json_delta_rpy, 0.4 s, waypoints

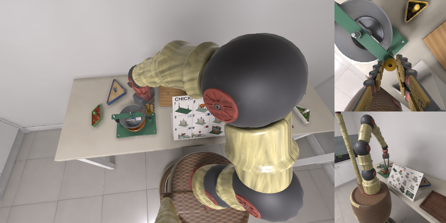R 404 274 185, 1 0 -100, 76 -64 0, 28. Camera 38 191 873, 46 -3 -89, -5 -100 0

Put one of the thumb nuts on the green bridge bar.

{"arm": {"position": {"x": 0.5, "y": 0.4, "z": -3.0}, "rotation": {"roll": -0.1, "pitch": 0.1, "yaw": 0.0}, "grip": 0.30}}
